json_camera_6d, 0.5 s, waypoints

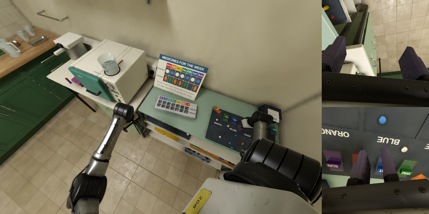R 596 154 786, 0 50 87, -100 -8 4, 23. L -180 107 674, 0 50 87, -74 58 -34, 94. Base. Camera 1714, 0 -50 -87
{"right": {"position": [0.596, 0.154, 0.786], "rotation": [-0.088, 0.864, -0.495, -0.996, -0.076, 0.044], "gripper": 0.023}, "left": {"position": [-0.180, 0.107, 0.674], "rotation": [0.671, 0.642, -0.372, -0.741, 0.581, -0.336], "gripper": 0.094}, "base": [0.000, 0.000, 0.000]}

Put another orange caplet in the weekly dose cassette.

{"right": {"position": [0.772, 0.220, 0.762], "rotation": [-0.390, 0.798, -0.460, -0.921, -0.335, 0.199], "gripper": 0.023}, "left": {"position": [-0.180, 0.107, 0.675], "rotation": [0.671, 0.642, -0.371, -0.741, 0.581, -0.336], "gripper": 0.094}, "base": [0.000, 0.000, 0.000]}
